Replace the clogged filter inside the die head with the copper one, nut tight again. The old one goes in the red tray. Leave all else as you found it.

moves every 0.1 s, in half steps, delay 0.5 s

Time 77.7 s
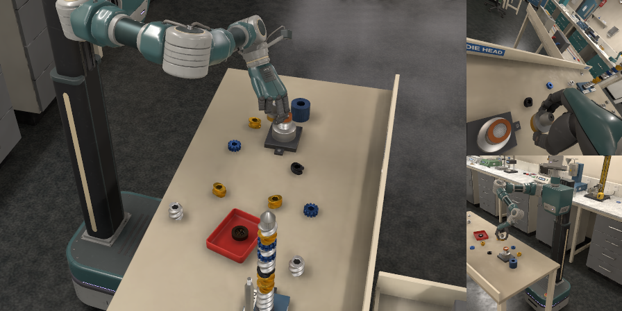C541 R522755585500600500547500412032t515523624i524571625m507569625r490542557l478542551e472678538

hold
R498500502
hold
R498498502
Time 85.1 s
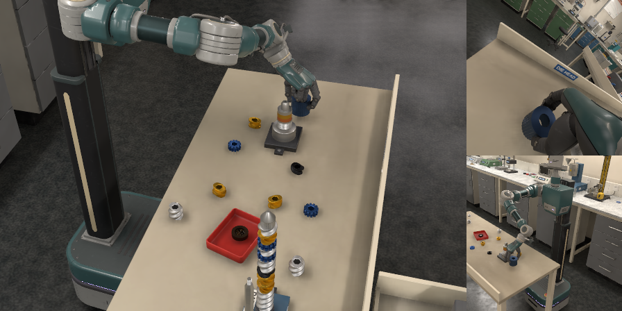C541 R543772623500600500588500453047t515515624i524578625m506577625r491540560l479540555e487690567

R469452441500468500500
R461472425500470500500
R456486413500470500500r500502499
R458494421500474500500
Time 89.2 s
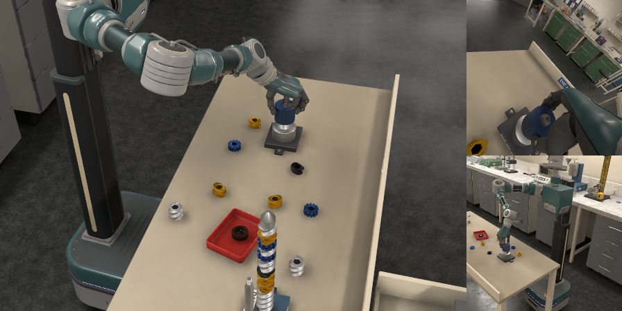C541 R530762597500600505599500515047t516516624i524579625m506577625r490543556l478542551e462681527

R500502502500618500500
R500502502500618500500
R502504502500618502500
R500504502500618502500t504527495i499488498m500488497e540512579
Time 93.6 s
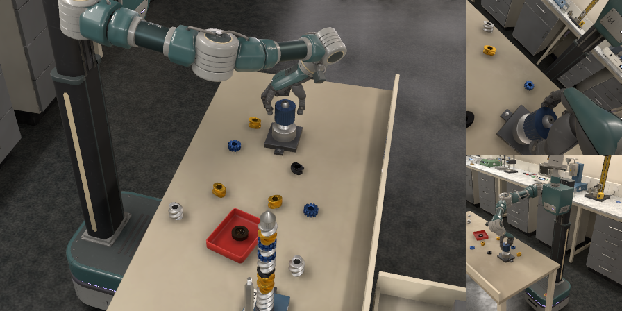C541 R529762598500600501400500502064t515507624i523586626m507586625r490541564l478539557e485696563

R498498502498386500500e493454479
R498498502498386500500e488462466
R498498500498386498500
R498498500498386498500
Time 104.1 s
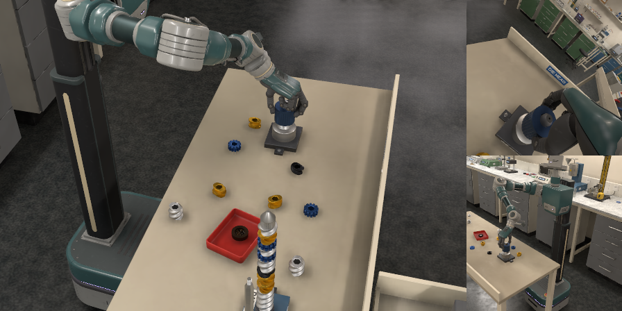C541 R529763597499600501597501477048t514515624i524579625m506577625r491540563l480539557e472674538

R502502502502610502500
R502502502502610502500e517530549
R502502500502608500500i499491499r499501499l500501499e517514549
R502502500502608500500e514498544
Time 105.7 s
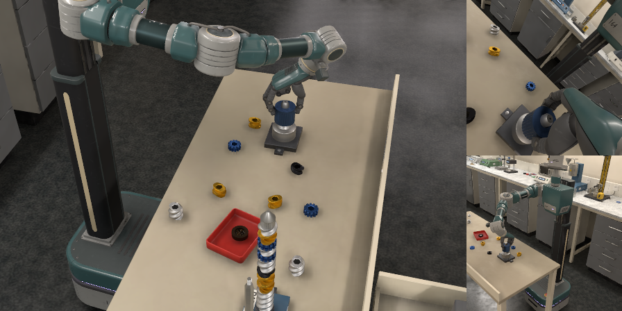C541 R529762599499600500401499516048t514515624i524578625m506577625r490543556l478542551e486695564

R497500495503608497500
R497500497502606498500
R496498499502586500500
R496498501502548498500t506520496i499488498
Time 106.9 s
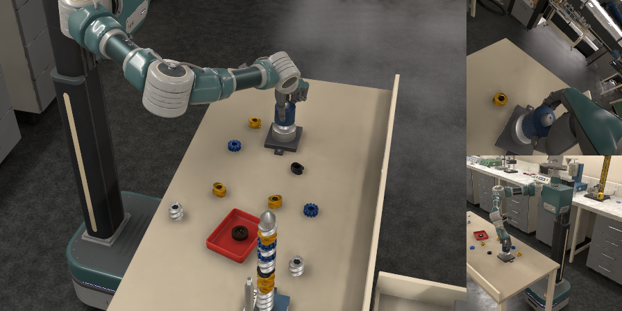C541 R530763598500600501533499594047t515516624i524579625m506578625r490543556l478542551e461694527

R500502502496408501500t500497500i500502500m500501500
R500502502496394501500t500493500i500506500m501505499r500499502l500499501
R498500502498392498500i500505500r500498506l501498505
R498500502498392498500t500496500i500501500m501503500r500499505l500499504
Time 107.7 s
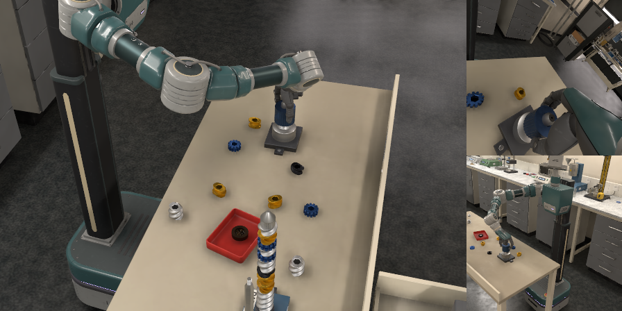C541 R529763598500600500467500594058t515511624i524585626m506583626r490543556l478541551e472698539

R500498500495392497500r500500502
R500498500496392499500r500500502
R498500500496392499500l500500501
R498498500498392498500r500499501
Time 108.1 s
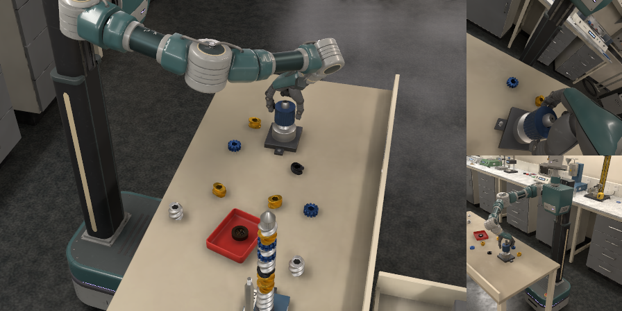C541 R529763598500600501411500545064t515508624i524586626m506586626r490541562l478540556e483697557

R498498500498390498500r500499501
R500498500498392500500
R498500502498392500500
R498498502498392498500
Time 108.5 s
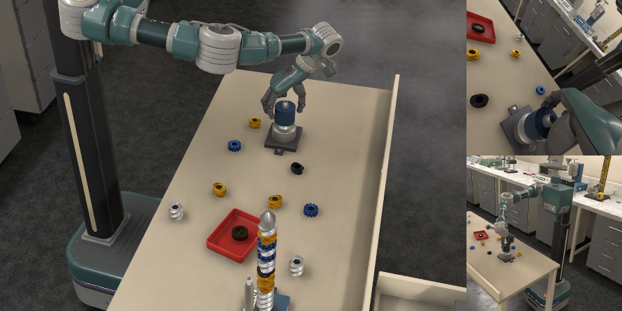C541 R529763598500600501405500470064t515507624i524586626m506586626r490541564l479539559e487694568

R498498502498392498500
R498498502498394500500
R497500503498394500500e472470441
R496498501500394500500e463484426
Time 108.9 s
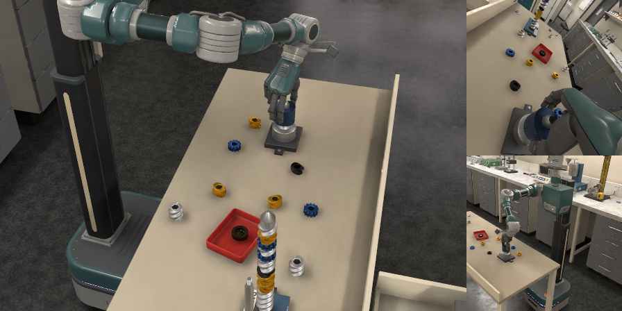C541 R530763598500600500453500412064t515507624i524586626m506586626r490540566l478539560e487687567

R498498500500394498500
R498496500498392498500
R498498502498392498500
R498498502500392498500
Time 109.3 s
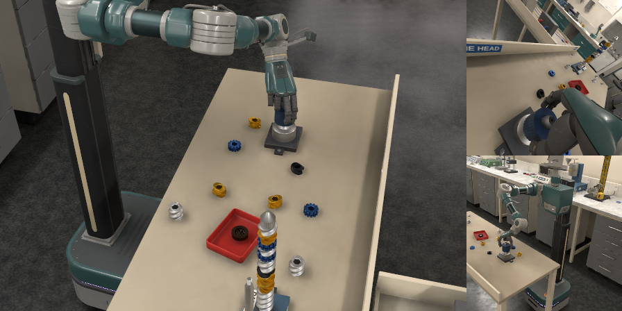C541 R530763598500600500528500404064t515507624i524586626m506586626r490540566l478539560e484678559

R500498500500400498500
R500498500500436498500
hold
hold
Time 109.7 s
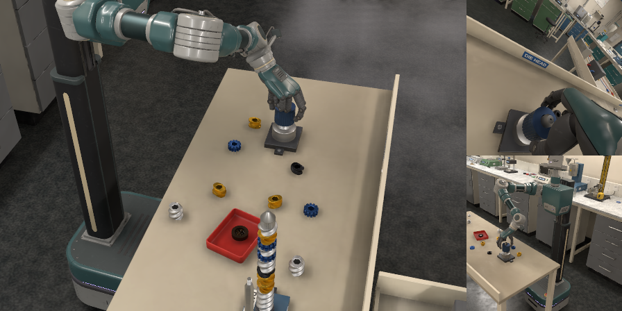C541 R529763597500600500587500450064t515507624i524586626m507586626r490540566l478539560e476674544

hold
R500498500500504502500t500503500i500498500m500497500
R500498500500508502500t500505500i500496500m500495500
Rt500505500i500495500m500495500
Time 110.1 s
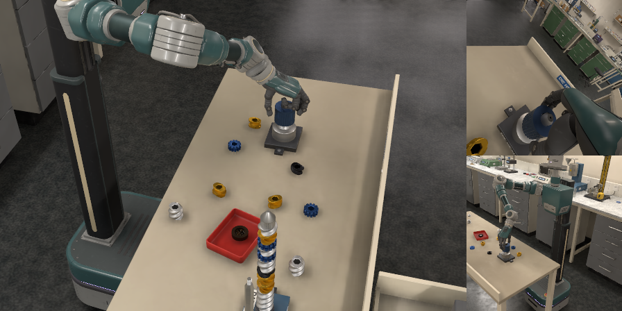C541 R529763597500600499599500514064t515507624i524586626m507586626r490540566l478539560e468670534

R498500502t500505500i500496500m500495500
Rt500504500i500495500m500494500
Rt500499500i500495500m500494500
R498500502500502498500t500501500i500499500m500499499
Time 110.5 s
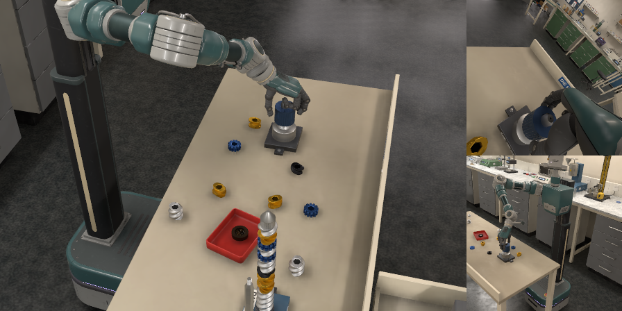C541 R530763597500600500599500515063t515508624i524586626m506586626r490540566l478539560e468670534

R498500502500506500500t501514498i499495499m500494498r500500499l500500498
R497500503500518500500t502528495i499489498m499489496r500500497l501500497
R498500502500536500500t503535491i498483497m499483495e516506517
R500500502500568500500r500500497l501501497
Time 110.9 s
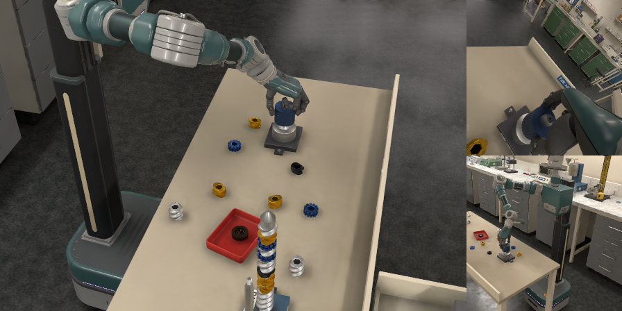C541 R530763597500600500599500512052t515513624i524580626m506579626r490540566l478539560e468670534

R501500504500594500500t503534491i498481497m500482495r500500497
R501500504502610500500l500500498
R502500502502612502500t503535490r500500497l500500498e551530575
R502500502500614502500
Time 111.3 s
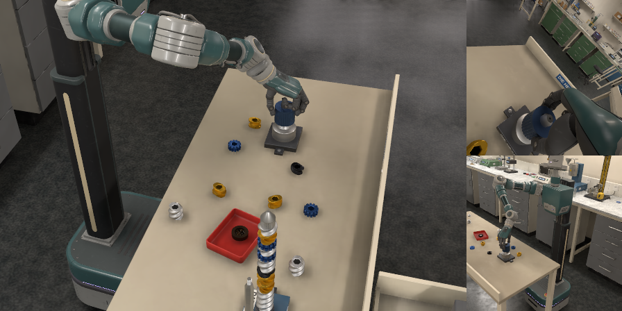C541 R530763597500600500600500506049t515515624i524579625m506578625r490540564l479539558e468671535

R502502502500614502500i499484497r500501497l500501498
R502502502500614500500
R502502502500612500500
R502502502500612502500t508537490m500484496r499501499l500501498
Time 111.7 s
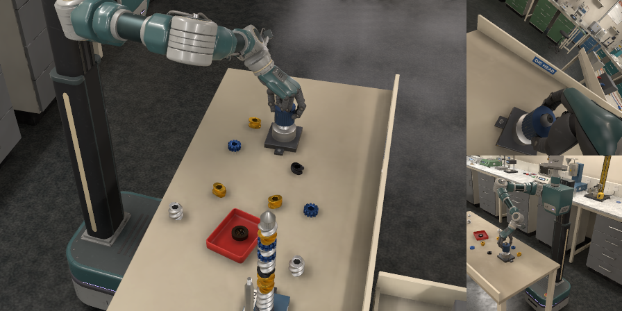C541 R529763597500600501586500449047t514515624i523578625m506576625r490540561l479540555e476675544

R502502500502614502500e514528546
R502504500502614500500e514510546
R504502499502614500500r500501499e507506533
R503502497502614500500
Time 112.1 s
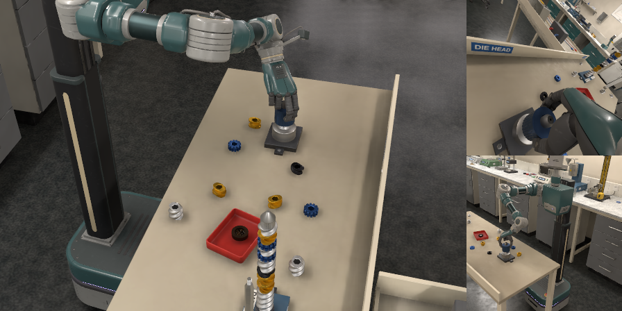C541 R529763598500600500523500403047t512514624i524576625m506576625r490541558l479541553e484682558

R503504497502614498500
R503502495502614498500t509536490i498484497m499483495r500501499
R501502496503614497500
R501502494503614497500
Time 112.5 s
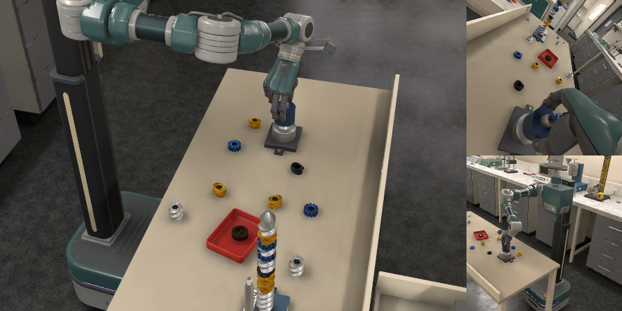C541 R529763598499600500447499415047t512514624i524577625m506576625r490542557l478542551e487688568

R501502494503612497500
R501502494502602498500
R501502496502590498500
R501500496502576498500
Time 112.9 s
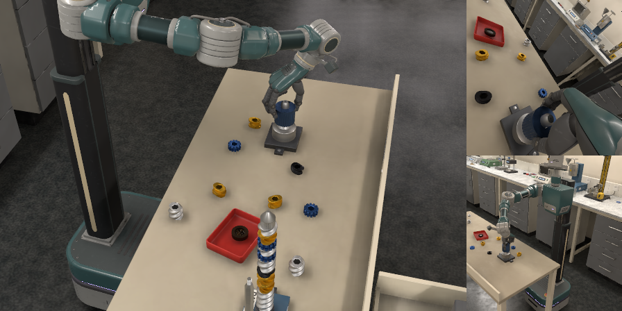C541 R529763599499600499402499478047t513515624i524577625m506577625r490542556l478542551e487693569

R502500500502566498500t515535490m499480494
R505500503502556498500
R507500505502548498500t517535490i496485497m498477493
R507500503502532498500
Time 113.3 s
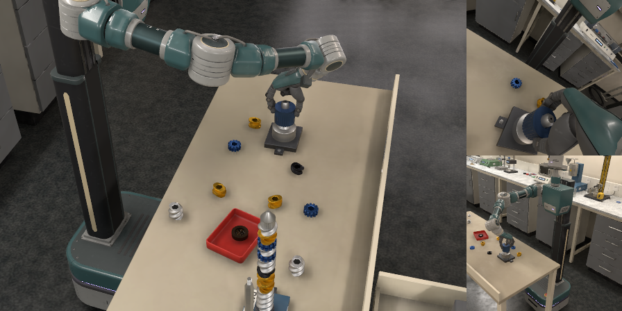C541 R529763599499600500414499551047t511515624i524577625m506577625r490543556l478542551e482696556

Rt518535490i495483496m499480494
hold
Rt520535490i496482496
Rt514527494i497486497m499485496
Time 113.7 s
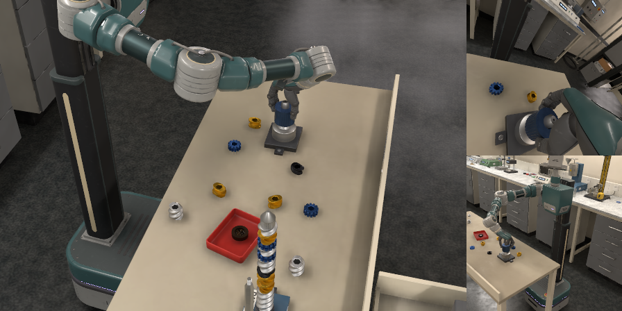C541 R528763598498600500444499583046t507517623i527576625m507580626r490543556l478542551e476697545

R500500498500502498500t506509499i499495499m500495499
R500500498500498498500t500499500i500501500m500501500
Ri500501500m500501500
Rt500498500i500501500m500501500
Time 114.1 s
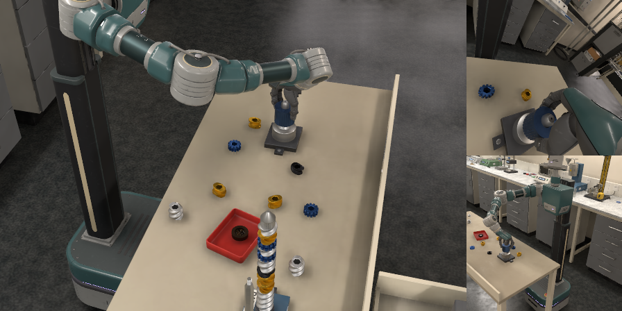C541 R529763598499600500454499589047t509516624i525578625m507578625r490543556l478542551e474697542

Rt500498500i500501500m500501500
R500498502t501494500i500504500m500504500r500499501l500499501
R500484502t504490500i499511500m500510499r500499502
R498466502t505487501i498516500m500516499r500499505l500499504
R497446503t504487501i499513500m500514500r500499504
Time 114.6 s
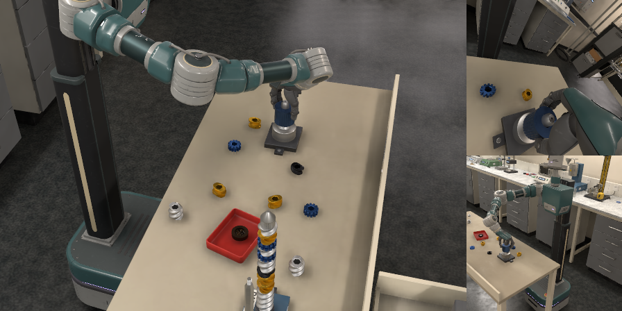C541 R529763598499600500453499588051t508515624i525580625m507581626r490543556l478542551e474697542

R495432503500500498500t503492500i499505500m500506500r500499507l501499506
R484434502501504494500t502497500m500499500l501500503
R469446501503510487500i500499500r500499504l500500503
R454458498503514479500r500500502l500500502
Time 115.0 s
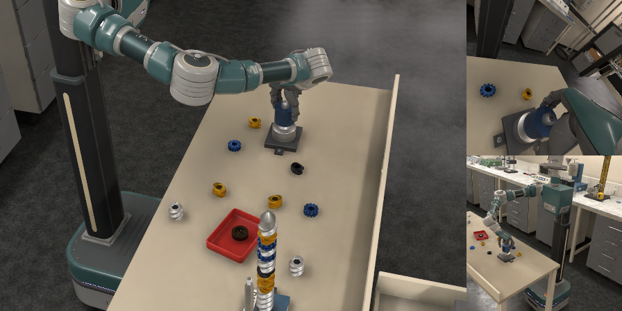C541 R529762598500600500453500589062t510509624i525586625m507586626r490542557l478541551e474697542

R446464498505516474500
R441466501506518472500
R443470500506518474500l501499501
R451476503505514478500
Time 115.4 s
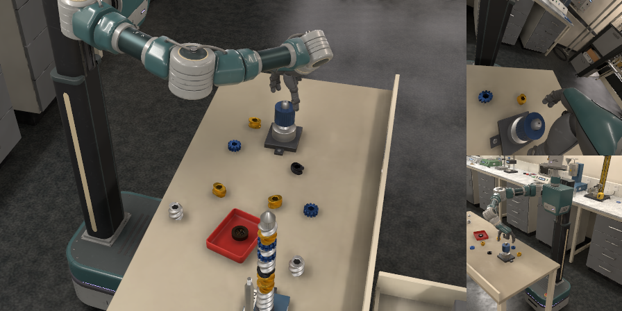C541 R528750598502600500454501589086t514497624i524597626m507598625r490541564l478540557e473691538

R464482502503510485500
R480490502502506491500
hold
hold
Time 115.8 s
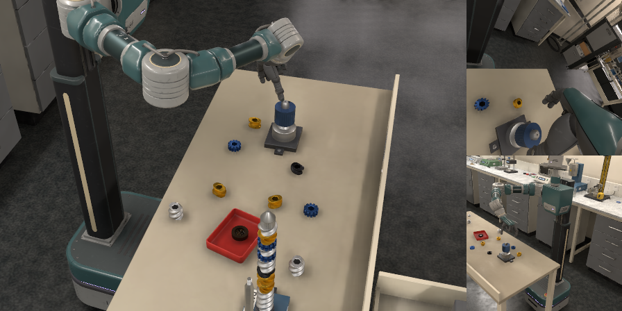C541 R519742597519598502465505594085t515497624i524597626m507597625r490540566l478540559e459686524

hold
hold
hold
hold
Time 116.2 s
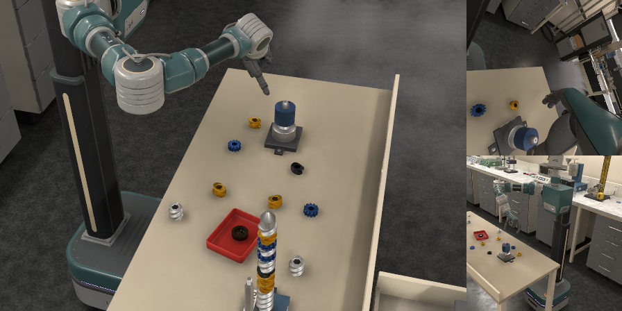C541 R512738597531595502474506596085t515497624i524597626m507597625r490540566l479539560e449684517

hold
hold
hold
hold
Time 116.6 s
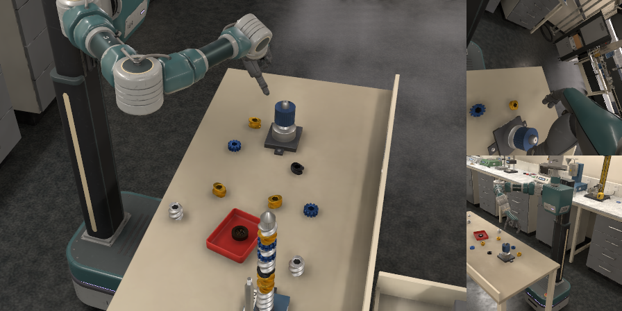C541 R512738597531595502474506596085t515497624i524597626m507597625r490540566l479539560e449685517

hold
hold
hold
hold
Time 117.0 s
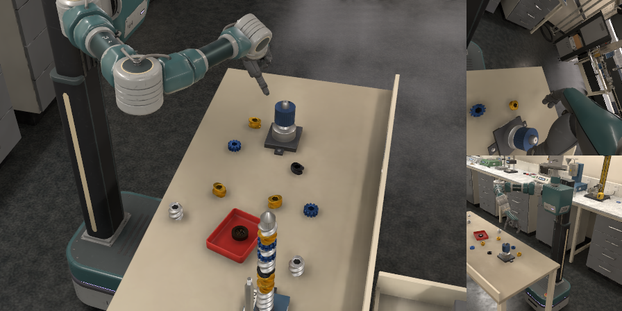C541 R512738597531595502474506596085t515497624i524597626m507597625r490540566l479539560e449685517

hold
hold
hold
hold
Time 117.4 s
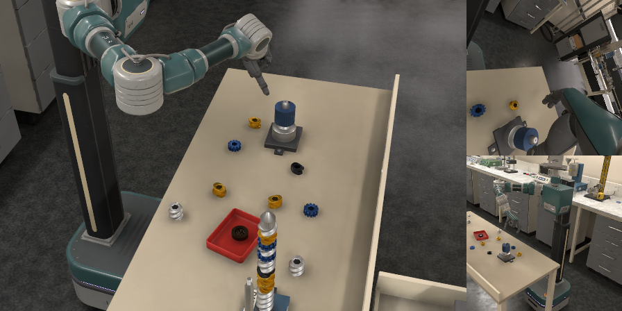C541 R512738597531595502474506596085t515497624i524597626m507597625r490540566l479539560e449685517

done
